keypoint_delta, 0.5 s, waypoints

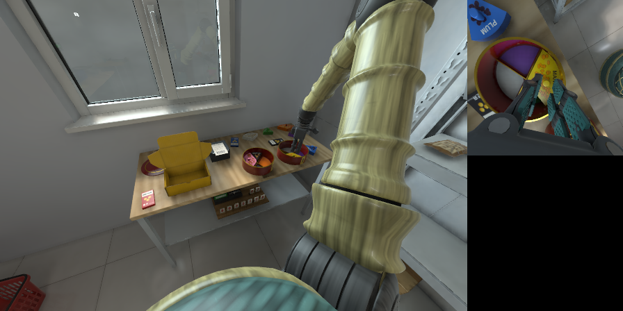R 366 544 744, 0 100 1, -48 0 -88, 22. Base. Camera 638, 0 63 78, 100 0 0

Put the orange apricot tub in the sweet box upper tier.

R500474499499499500499499500 B500500500
